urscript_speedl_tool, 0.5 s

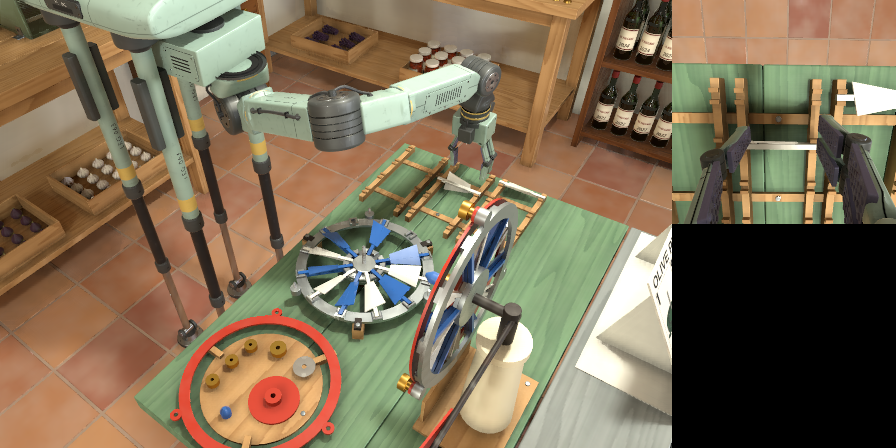R 283 834 1066, 5 100 6, 81 0 -59, 71. Base. Camera 907, -3 69 72, 100 5 0

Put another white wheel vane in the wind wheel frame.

speedl(in_tool([0.003, 0.000, 0.003, 0.00, -0.12, 0.01]), a=5)
rq_move(104)
set_base([0.000, 0.000, 0.000])
